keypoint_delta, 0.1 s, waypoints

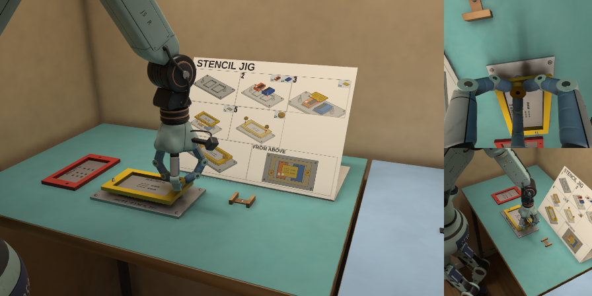R -103 419 816, 0 100 0, -88 0 -47, 20, tips 0 -19 131, 16 8 131, -15 8 131. Base. Camera 457, -1 38 93, 100 2 0

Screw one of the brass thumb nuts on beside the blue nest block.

R500503500487501493513500507t500504498i491497495m508496496 B500500500
